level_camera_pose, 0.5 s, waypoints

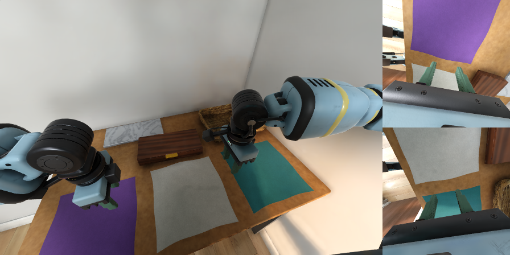R 126 389 253, 0 100 0, -30 0 95, 45. L -213 390 155, 0 100 2, -30 -1 95, 48. Base. Head -6 43. Camera 525, 0 68 74, 100 0 0
R532597313500600500470500595045 L447597289500600502470499595048 B500500500 E500500

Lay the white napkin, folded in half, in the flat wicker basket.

R531597314500600499470501595045 L446598289500600501470499595048 B502501500 E499500
